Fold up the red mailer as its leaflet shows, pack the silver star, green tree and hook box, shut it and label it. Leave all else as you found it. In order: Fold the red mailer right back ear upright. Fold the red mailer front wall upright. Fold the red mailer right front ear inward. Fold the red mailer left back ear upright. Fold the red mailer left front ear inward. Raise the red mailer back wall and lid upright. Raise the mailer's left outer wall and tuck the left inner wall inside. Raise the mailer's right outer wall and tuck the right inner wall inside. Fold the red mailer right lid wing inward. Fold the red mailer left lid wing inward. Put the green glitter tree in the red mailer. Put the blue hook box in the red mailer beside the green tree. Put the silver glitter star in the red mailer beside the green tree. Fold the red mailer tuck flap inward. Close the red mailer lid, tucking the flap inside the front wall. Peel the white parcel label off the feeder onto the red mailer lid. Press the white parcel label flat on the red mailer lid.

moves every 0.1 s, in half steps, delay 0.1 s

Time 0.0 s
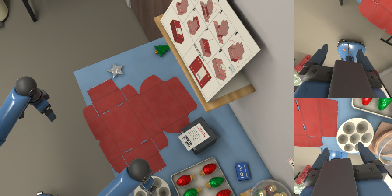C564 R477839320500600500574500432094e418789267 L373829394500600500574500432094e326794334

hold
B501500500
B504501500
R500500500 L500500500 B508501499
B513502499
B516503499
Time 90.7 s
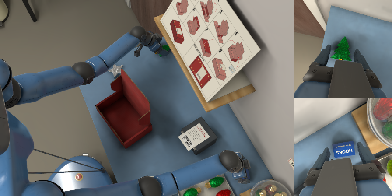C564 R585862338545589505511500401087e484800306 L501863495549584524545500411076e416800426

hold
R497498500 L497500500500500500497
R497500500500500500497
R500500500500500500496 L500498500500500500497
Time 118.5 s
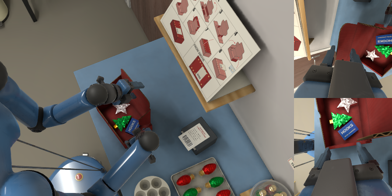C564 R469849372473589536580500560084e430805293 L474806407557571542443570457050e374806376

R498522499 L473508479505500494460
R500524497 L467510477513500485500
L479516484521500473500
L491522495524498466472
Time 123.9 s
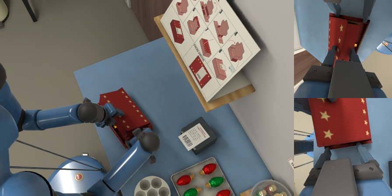C564 R469849372472588538580500560084e430805293 L450835389536589527428545447046e353806376

hold
hold
L502518501505498494500
L497530497510500488500
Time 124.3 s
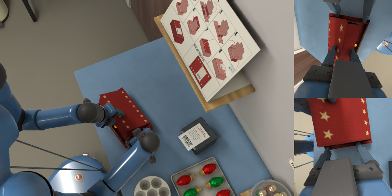C564 R469849372472588538580500560084e430805293 L450836389538588528429547447046e351805376

L495536496510500485500
L495534496508500488514
L490526494496498507500
L485518490481498528500
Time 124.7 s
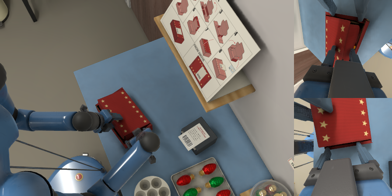C564 R469849372472588538580500560084e430805293 L447842387541586531431551449050e345804378

L482512487472500539500
L481510486469500539500
L480514483470500538500
L479520484473500537500
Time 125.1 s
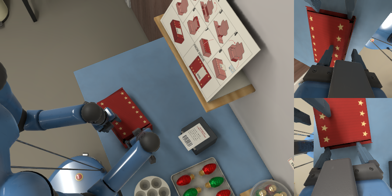C564 R469849372472588538580500560084e430805293 L442845383511599508421514441060e357806375

L484522488479500530500
L491522492486500519500
L497516497492500509500
hold
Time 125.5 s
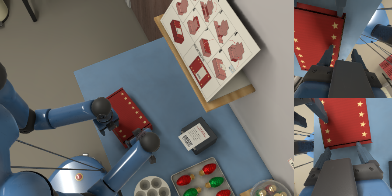C564 R469849372472588538580500560084e430805293 L439849381499600499420499440060e362806375

hold
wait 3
L505502504
hold
hold
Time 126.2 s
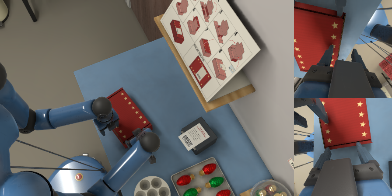C564 R469849372472588538580500560084e430805293 L439849381499600499420498440060e363806375

hold
R501492496497500497460 L511480515494500495460
R509468492498502493460 L519460533485500490460
R536466489504506474460 L528468556473500479460
R558486482508512457500 L535484575464500471500
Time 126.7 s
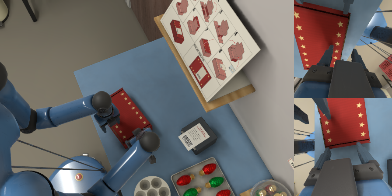C564 R471845371476589538581496559084e428805292 L443844387505599490420498440058e365807375

R566496478511516451460 L540488585459498467460
R570498481510516448466 L540488588458498466472
R571498482510516448500 L542488589459498467500
R574498482510514448500 L539488584464500469500
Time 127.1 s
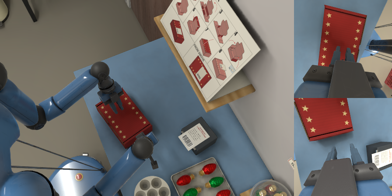C564 R486844366515588545579462548040e420806283 L451841406529587460420499440020e375806383

R574498482510514448500 L524490552477500480500
R572498481512516447500 L507496517
R571500479512514447500
R569504478512512450500
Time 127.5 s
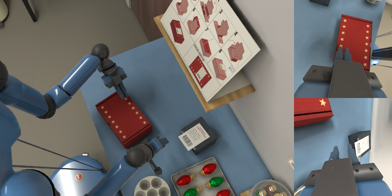C564 R502844363552571548562430536030e414806277 L456839415538576448420499440008e378805389

R567506489510510458500
R558508503508506470500
R536506507506504484500
R511504502501502496500
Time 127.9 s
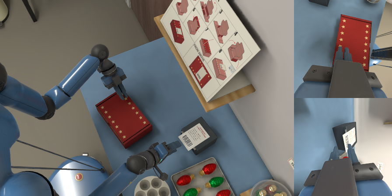C564 R515845361571551548542414528030e415806278 L456839415538577448420500440008e378805388

hold
hold
hold
hold
